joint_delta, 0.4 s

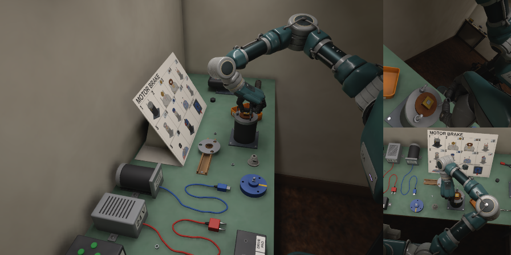R joints 116 49 -119 100 126 -113 -141, 408 -249 145, -3 -8 -100, -98 -17 5, 2, tips 17 34 107, 19 57 108, 6 44 66, -10 42 59, -21 41 54. Torso joints 615. Base. Camera 387 577 682, 23 -77 -59, -96 -26 -4

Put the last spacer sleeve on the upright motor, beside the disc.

R483500492503485520496498t500503499i501497498m500500500r500500500l500500500 B500500500
